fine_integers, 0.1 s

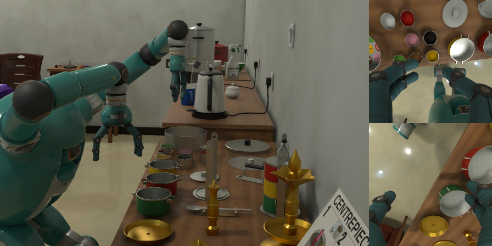R 389 -168 155, 0 0 -100, 76 65 0, 112, tips 0 -65 145, 12 64 146, -12 64 146. L 470 207 268, 0 0 -100, 0 -100 0, 37, tips 0 28 145, 12 -27 146, -12 -27 146. Base. Camera 902 -1411 557, -24 95 -23, 97 25 1
38949,-16808,15497,13135,28501,4,11166,0,-6499,14548,1151,6377,14636,-1151,6377,14636,46970,20681,26765,31407,3,28,3726,0,2767,14544,1151,-2668,14632,-1151,-2668,14632,0,0,0

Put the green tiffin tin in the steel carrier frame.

38975,-16802,15476,13139,28514,-2,11136,0,-6436,14582,1152,6359,14609,-1152,6359,14609,47001,20685,26744,31411,3,2,3796,0,2807,14554,1152,-2721,14641,-1151,-2721,14641,5015,-1516,150
